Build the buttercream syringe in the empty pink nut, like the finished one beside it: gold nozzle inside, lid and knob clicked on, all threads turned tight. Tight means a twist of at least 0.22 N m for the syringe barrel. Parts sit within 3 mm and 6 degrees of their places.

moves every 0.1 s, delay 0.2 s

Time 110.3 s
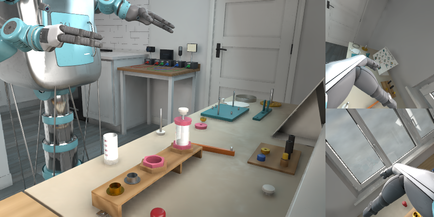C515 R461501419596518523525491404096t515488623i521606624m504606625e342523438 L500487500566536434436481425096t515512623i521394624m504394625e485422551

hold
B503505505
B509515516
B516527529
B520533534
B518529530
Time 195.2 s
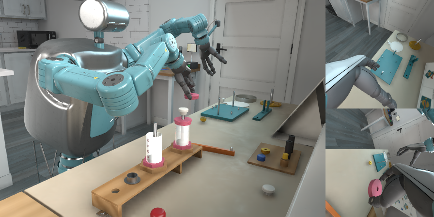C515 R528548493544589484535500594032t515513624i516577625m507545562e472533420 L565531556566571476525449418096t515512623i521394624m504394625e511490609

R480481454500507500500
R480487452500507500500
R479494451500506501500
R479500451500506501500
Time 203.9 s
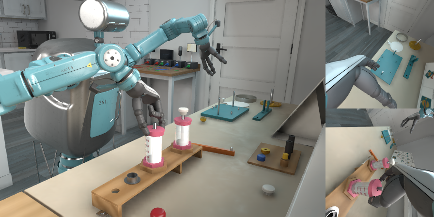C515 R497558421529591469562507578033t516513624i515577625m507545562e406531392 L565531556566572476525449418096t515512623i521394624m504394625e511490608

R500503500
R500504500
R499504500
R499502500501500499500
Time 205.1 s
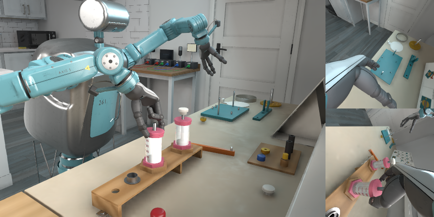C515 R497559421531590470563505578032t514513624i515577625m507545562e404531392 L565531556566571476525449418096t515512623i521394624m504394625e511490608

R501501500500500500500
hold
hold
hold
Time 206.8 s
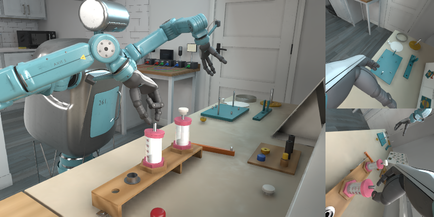C515 R496550420532591474563500578009t516529622i517563623m507543569e404529392 L565531556566572476525449418096t515512623i521394624m504394625e511490608

R499501498t500506500i500495500
Rt500504499i500496499
Rt501509498i501490497m500500498
Rt500502500i500499500m499500500
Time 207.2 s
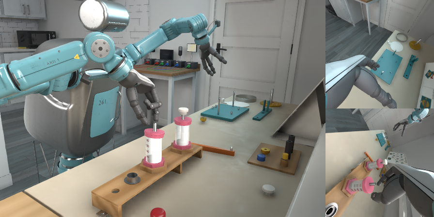C515 R494550418532591475562499578012t515527624i515565626m507544574e401528393 L565531556566572476525449418096t515512623i521394624m504394625e511490608

Rt500504499i500496499m500500499
Rt499497501i499504501m500500501
Rt500501500i500498500
Rt500507498i501493498m500500498
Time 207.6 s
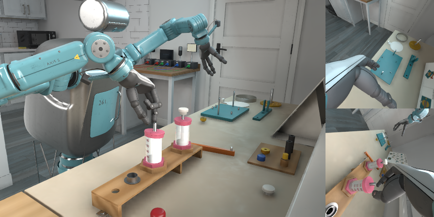C515 R494550418532591475562499578005t515532623i516560624m507544574e401528393 L565531556566572476525449418096t515512623i521394624m504394625e511490608

Rt500501500i500499500m499500500
Rt500498501i500504501m500500501
R500504500i499507502
R499507501
R499509500
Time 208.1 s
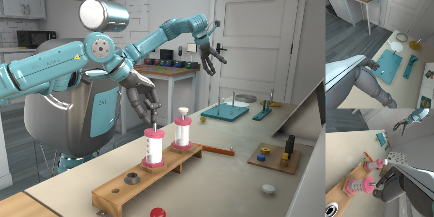C515 R494550418532591475562499578003t515534623i516559624m506544574e401528393 L565531556566572476525449418096t515512623i521394624m504394625e511490608

R500512500t500499500
R499513499i500504501
R498513499500499502500i499506501
R497514498i499506502
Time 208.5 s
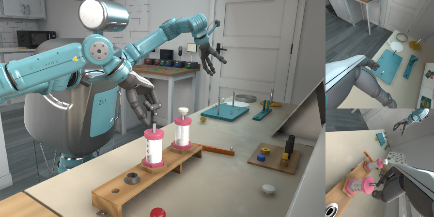C515 R494550418534591475563498578006t515531624i516560624m507544575e400528393 L565531556566571476525449418096t515512623i521394624m504394625e511490608

R496514498i499507502
R497514499
hold
Ri499505502
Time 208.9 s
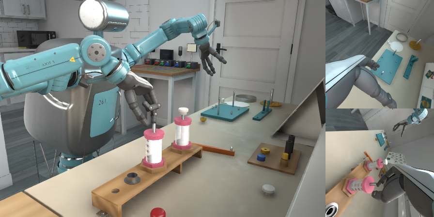C515 R493551418535590475562497578008t515530624i515562625m507544575e398527394 L565531556566571476525449418096t515512623i521394624m504394625e511490608

hold
R499513500
R500508500
R502502502
R505500505
R508500509t500498500i500505500
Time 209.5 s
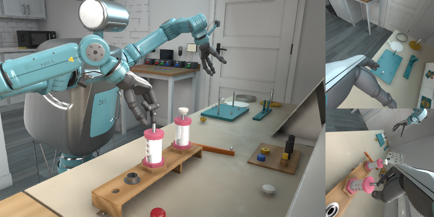C515 R493550418535591476562497578009t515530624i515564626m507544575e398527394 L565531556566571476525449418096t515512623i521394624m504394625e511490608

R508507509
R506514507
R502520503i500504500
R501525501
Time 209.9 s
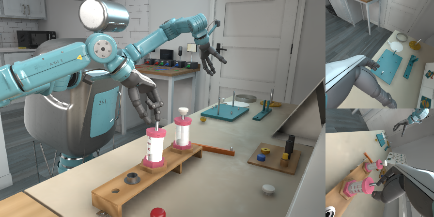C515 R496550421534591475562498578011t515529624i515565625m507544575e403529393 L565531556566571476525449418096t515512623i521394624m504394625e511490608

R500527500
R501510500i500499500
R499508500t500501500i500498500
R500512500t502508498i502491498m500500498
